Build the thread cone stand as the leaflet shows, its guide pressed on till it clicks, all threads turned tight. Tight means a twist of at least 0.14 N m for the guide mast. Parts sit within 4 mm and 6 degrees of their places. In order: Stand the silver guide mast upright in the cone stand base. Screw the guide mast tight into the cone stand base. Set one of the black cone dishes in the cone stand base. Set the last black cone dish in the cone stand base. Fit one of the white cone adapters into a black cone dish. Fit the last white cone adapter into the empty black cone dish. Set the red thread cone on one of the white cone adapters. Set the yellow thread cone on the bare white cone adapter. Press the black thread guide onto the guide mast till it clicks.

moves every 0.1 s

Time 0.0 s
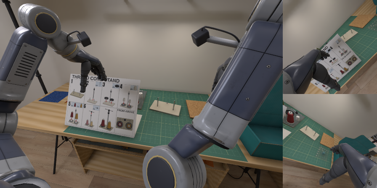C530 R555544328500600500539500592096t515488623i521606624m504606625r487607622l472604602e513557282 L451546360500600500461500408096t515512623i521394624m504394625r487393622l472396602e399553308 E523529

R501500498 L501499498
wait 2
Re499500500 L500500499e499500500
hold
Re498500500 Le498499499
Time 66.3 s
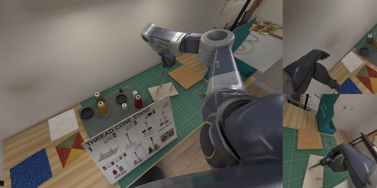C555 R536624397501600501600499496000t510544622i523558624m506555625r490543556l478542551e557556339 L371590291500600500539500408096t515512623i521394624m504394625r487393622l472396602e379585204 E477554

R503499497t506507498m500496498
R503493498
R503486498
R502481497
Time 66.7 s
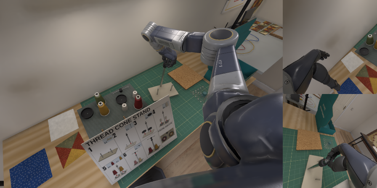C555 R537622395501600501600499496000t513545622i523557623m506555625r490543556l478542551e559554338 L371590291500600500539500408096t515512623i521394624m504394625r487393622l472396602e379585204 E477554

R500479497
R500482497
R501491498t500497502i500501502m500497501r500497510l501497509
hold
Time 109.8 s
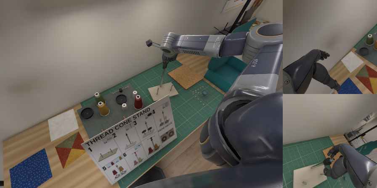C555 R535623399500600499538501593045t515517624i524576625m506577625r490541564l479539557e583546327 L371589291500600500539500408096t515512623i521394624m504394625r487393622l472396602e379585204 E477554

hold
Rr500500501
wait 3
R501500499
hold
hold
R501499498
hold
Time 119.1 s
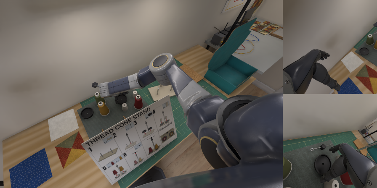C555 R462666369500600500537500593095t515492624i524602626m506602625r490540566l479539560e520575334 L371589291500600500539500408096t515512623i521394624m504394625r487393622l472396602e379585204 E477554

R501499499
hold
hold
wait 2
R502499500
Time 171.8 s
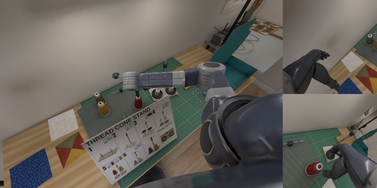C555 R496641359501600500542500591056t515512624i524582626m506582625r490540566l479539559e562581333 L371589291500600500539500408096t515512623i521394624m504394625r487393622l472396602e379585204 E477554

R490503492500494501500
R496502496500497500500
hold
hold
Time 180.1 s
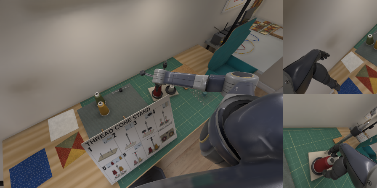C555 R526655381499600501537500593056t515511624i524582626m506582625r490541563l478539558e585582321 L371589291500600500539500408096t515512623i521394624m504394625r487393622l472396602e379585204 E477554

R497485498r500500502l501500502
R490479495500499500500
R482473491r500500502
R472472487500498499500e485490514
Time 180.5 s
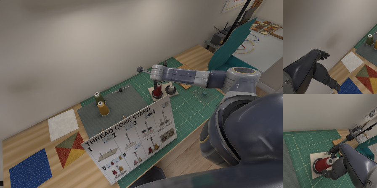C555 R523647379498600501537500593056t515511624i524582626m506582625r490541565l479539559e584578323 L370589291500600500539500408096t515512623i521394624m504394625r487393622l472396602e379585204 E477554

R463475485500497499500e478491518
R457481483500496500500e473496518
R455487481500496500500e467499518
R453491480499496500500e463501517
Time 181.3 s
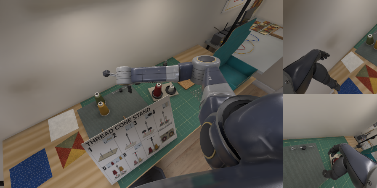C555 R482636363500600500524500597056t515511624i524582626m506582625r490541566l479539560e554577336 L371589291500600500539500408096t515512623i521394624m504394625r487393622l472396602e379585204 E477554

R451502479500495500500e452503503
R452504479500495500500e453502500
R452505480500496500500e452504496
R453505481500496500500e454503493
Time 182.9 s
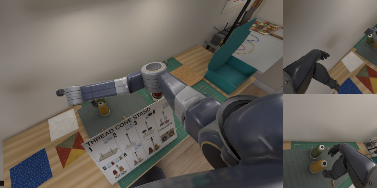C555 R437642345500600500512500599056t515511624i524582626m506582625r490541566l479539560e511580329 L371589291500600500539500408096t515512623i521394624m504394625r487393622l472396602e379585204 E477554

hold
R503499500
hold
hold
hold
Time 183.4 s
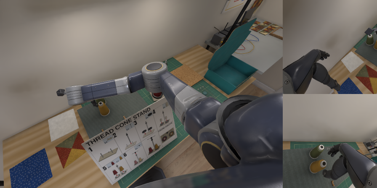C555 R438642345500600500512500599056t515511624i524582626m506582625r490541566l479539560e512580329 L371589291500600500539500408096t515512623i521394624m504394625r487393622l472396602e379585204 E477554

R501502500
R502506500
R502513499
R502517499500499500500
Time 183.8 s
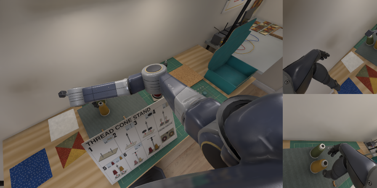C555 R438646345500600500512500599056t515511624i524582626m506582625r490541566l479539560e512581329 L371589291500600500539500408096t515512623i521394624m504394625r487393622l472396602e379585204 E477554

R502519499
R502518499e497507496
R502517499e497504497
R502514500t500505500i500496500m500496500
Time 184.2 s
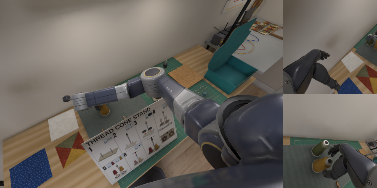C555 R438654345501600500511500599056t515511624i524582626m506582625r490541566l479539560e511584327 L371589291500600500539500408096t515512623i521394624m504394625r487393622l472396602e379585204 E477554

R502509499i500495500m500495500
R501505499t500505500i500495500m500495500
R501502500t500504500i500495500m500495500
Rt500504500i500494500m500495500
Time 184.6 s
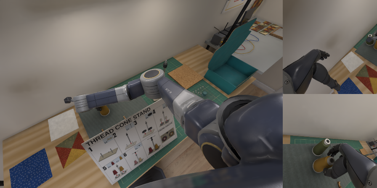C555 R438657345500600500511500599044t515517624i524576626m506576625r490541566l479539560e511586327 L371589291500600500539500408096t515512623i521394624m504394625r487393622l472396602e379585204 E477554

Rt500504500i500494500m500495500
Rt500504500i500494500m500495500
Rt500504500i500494500m500495500
R502500499t500499500i499499500m500495500
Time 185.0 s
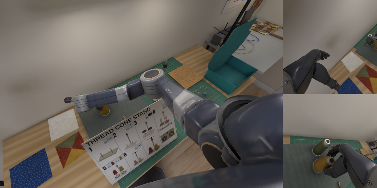C555 R438657345500600500512500599037t515519625i524571626m506571625r490541566l479539560e511586327 L371589291500600500539500408096t515512623i521394624m504394625r487393622l472396602e379585204 E477554

Rt500505499i499496499m500498499
Rt501514497i499493498m500496498r500500497l500500498
Rt501520496i499491498m500494498
Rm500494498l501500497
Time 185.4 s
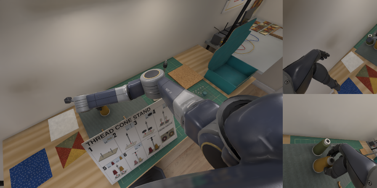C555 R438657345500600500511500599035t515520624i524570626m506570625r490541564l479539558e511586327 L371589291500600500539500408096t515512623i521394624m504394625r487393622l472396602e379585204 E477554

Rt501519496i499490498m500492498r500500497
R501499500l501500498
Ri499489497r500500497l500500498
hold
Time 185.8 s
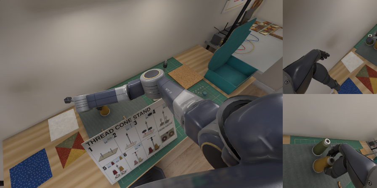C555 R438657345500600500512500599034t515520624i525570626m506570625r491540561l479539555e511586327 L371589291500600500539500408096t515512623i521394624m504394625r487393622l472396602e379585204 E477554

Rt502519496r499500497l500500498
R502498499
R503495500i498490498r500501497l500501498
R507490502501501500500
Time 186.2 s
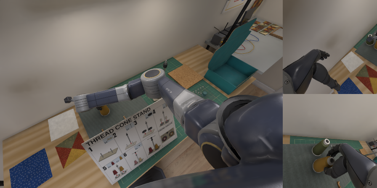C555 R439655345500600500512500599034t515520624i525570626m506570625r490541558l479540553e511586327 L371589291500600500539500408096t515512623i521394624m504394625r487393622l472396602e379585204 E477554

R514485505
R524480508500502500500t503519496r499501499l500501498
R534477512500503500500t503521495i498489497m499491497r499501499e531491515
R541475515500504500500e536489516
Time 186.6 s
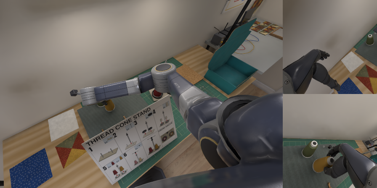C555 R450647350500600501515499599034t515520624i524570626m506570625r490542557l478541551e521583332 L371589291500600500539500408096t515512623i521394624m504394625r487393622l472396602e379585204 E477554

R545475516500505500500r500501499e540489514
R547475517500505500500r500501499l500501500e540491510
R547476517499506500500e542490507
R547476517499507500500e541488505
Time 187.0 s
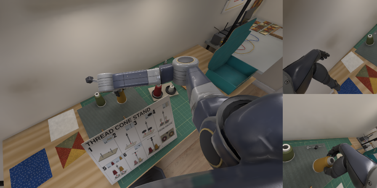C555 R470636357500600500524500597034t515520624i524570626m506569625r490543556l478542551e539579337 L371589291500600500539500408096t515512623i521394624m504394625r487393622l472396602e379585204 E477554

R548477517500507500500e540489502
R548478517500507499500e540490499
R547479517500507499500e539491496
R547480518500507500500e538489494
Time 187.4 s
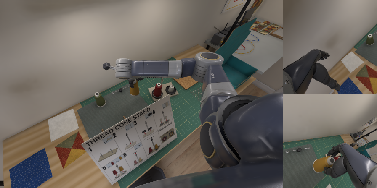C555 R490627365500600500534500594034t515520624i524570626m506569625r490543556l478542551e558574336 L371589291500600500539500408096t515512623i521394624m504394625r487393622l472396602e379585204 E477554

R548482517500507500500e537488492
R549484518500507500500e536490489
R549486518500507500500e534491487
R550488518500508499500e534493485
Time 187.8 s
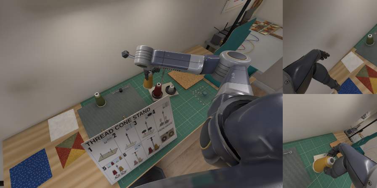C555 R511620374500600500544500590034t515520624i524570626m506569625r490543556l478542551e574569332 L371589291500600500539500408096t515512623i521394624m504394625r487393622l472396602e379585204 E477554

R551491519500508499500e530495484
R551495519500507500500e529496482
R551500518500506500500e527498481
R549508518500506500500e524502481
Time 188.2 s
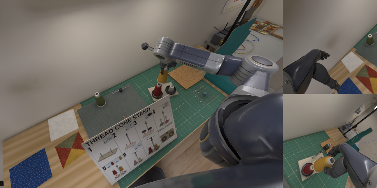C555 R534619382500600500553500585034t515520624i524570626m506569625r490543556l478542551e588568323 L371589291500600500539500408096t515512623i521394624m504394625r487393622l472396602e379585204 E477554

R547516517501505500500e519506482
R541522514501505500500e514508485
R533525511500504500500
R523523508500503500500
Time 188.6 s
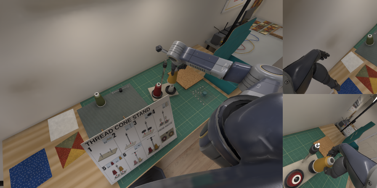C555 R550629389500600499559500581034t515520624i524570626m505569625r490543556l478542551e594571317 L370589291500600500539500408096t515512623i521394624m504394625r487393622l472396602e379585204 E477554

R515517505
R508510502
hold
hold
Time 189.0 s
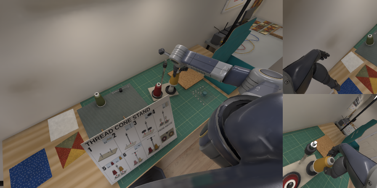C555 R553633390500600500559500580034t515520624i524570626m505569625r490543556l478542551e595574315 L370589291500600500539500408096t515512623i521394624m504394625r487393622l472396602e379585204 E477554

hold
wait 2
R499499499t501521495
hold
hold
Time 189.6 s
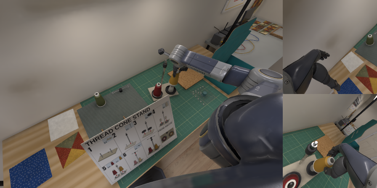C555 R553633390500600500559500580034t515521624i524570626m505570625r490543556l478542551e595574315 L370589291500600500539500408096t515512623i521394624m504394625r487393622l472396602e379585204 E477554

hold
R500502498
R500505497
R500511497
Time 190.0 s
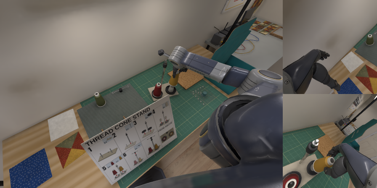C555 R553635390500600500559500580034t514521624i524570626m505570625r490543556l478542551e595575315 L370589291500600500539500408096t515512623i521394624m504394625r487393622l472396602e379585204 E477554

R500517498e497505501
R500522499
R500525499
R500526498
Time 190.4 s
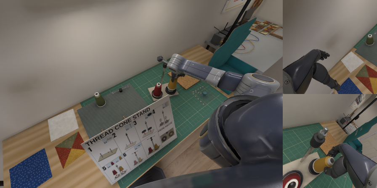C555 R552646389500600500559500580034t514521624i524570626m505570625r490543556l478542551e594579314 L370589291500600500539500408096t515512623i521394624m504394625r487393622l472396602e379585204 E477554

R500524499
R500520499500500500500
R500515498e495505502
R500509499
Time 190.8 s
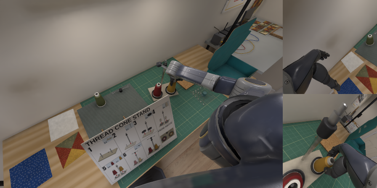C555 R552655389500600500559500580034t514521624i524570626m505570625r490543556l478542551e592583314 L370589291500600500539500408096t515512623i521394624m504394625r487393622l472396602e379585204 E477554

R500504499
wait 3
Rt502510499i499494499m500495499
Rt501500500i500499500m500499500
Rt500499500i500502500m500502500
Rt500498500i500503500m500503500
Rt500497500i500504500m500504500
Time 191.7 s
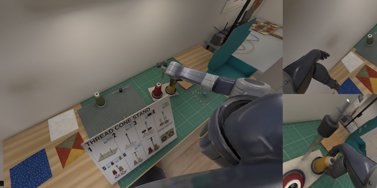C555 R552655389500600500559500580037t514519624i524572626m505571625r490543556l478542551e591584314 L370589291500600500539500408096t515512623i521394624m504394625r487393622l472396602e379585204 E477554

R501500499t500492500i500509500m500509500r500499502l500499501
Ri500510500m500510500r500497503l501498505
Ri500507500m501507500r500498506l500498503
Rt501498500r500499504l501498505
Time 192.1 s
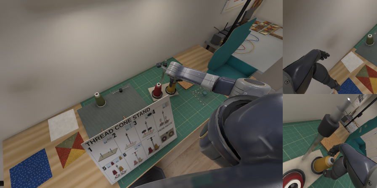C555 R552655389500600500559500580055t514511624i524582626m506582625r490540559l478540554e591584314 L370589291500600500539500408096t515512623i521394624m504394625r487393622l472396602e379585204 E477554

Rt501500500l501499504
Rr500501504l501499504
R500498499l500500502
R500495499r500500502l500500502
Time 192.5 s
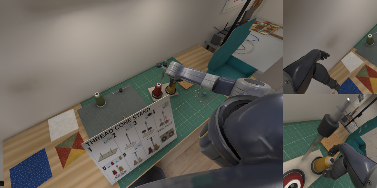C555 R552655389500600500560500580056t515511624i524582626m506582625r490541563l479539558e591584314 L370589291500600500539500408096t515512623i521394624m504394625r487393622l472396602e379585204 E477554

R500490498r500500502
R497482494500499500500t500505500i500496500m500495500r500499502
R493473488500497500500
R488468482500494500500t500505500i500495500m500495500e509483499
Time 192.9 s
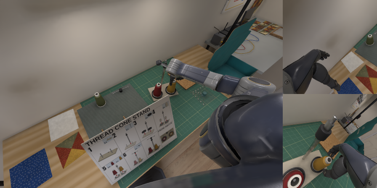C555 R551648387500600500558500582049t515514624i524579626m506579626r490540566l479539560e594581313 L370589291500600500539500408096t515512623i521394624m504394625r487393622l472396602e379585204 E477554

R481466477500491500500t500504500i500495500m500496500
R474468475500489500500t500502500i499498500m500498500
R468473475499488500500t500508499i499495499m500495499r500500498l500500498
R463480478499487500500t500501500i500498500m500499500r500500499l501500500e494492510
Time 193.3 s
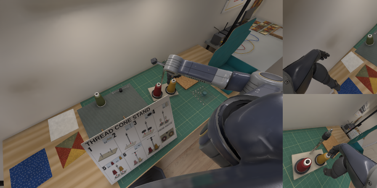C555 R540634377500600500544500590041t515519624i523575626m506575625r490540566l478539559e596575314 L370589291500600500539500408096t515512623i521394624m504394625r487393622l472396602e379585204 E477554

R458486481500486500500t500508499i500495499m500495499r500500498l500500499e489493515
R455493484500485500500t500498500i500501500m500501500r500500501l500500501e484496518
R453499488500484500500e479502519
R451505491500483500500e475504520
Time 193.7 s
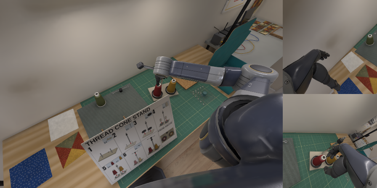C555 R520630370501600500523500597037t515521624i523573625m506573625r490540566l478539559e589573321 L370589291500600500539500408096t515512623i521394624m504394625r487393622l472396602e379585204 E477554

R449510494499482501500e472505520
R449514498499482501500e470506519
R450517502500482501500e468507517
R450521505501481500500e467508515
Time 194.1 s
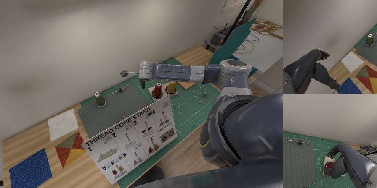C555 R497636369501600499495501600039t515520624i523574625m506574625r490540566l478539560e576576329 L371589291500600500539500408096t515512623i521394624m504394625r487393622l472396602e379585204 E477554

R451524509501481501500e466508513
R454526512500483501500
R457528516500484501500
R460529520501485501500
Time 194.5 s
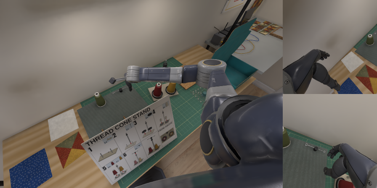C555 R476648374501600499469501595039t515520624i523574625m506574625r490540566l478539560e561580334 L371589291500600500539500408096t515512623i521394624m504394625r487393622l472396602e379585204 E477554

R464529523501487501500
R470528524501489501500e463507503
R477524523501491501500
R485518519501494501500
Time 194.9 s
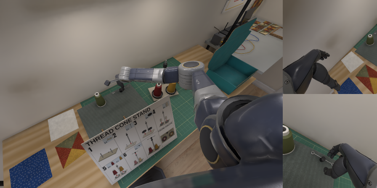C555 R462660384501600499452501588039t515520624i523574625m506574625r490540566l478539560e545583335 L371589291500600500539500408096t515512623i521394624m504394625r487393622l472396602e379585204 E477554

R493511513501497501500
R498505508
hold
hold
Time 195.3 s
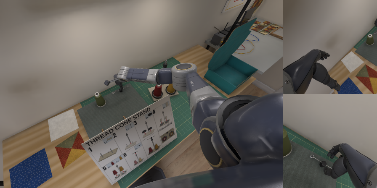C555 R459664388501600500450500586039t515520624i523574625m506574625r490540566l478539560e540585334 L371589290500600500539500408096t515512623i521394624m504394625r487393622l472396602e379585204 E477554

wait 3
R502500499
hold
R502500499
hold
hold
R501502500
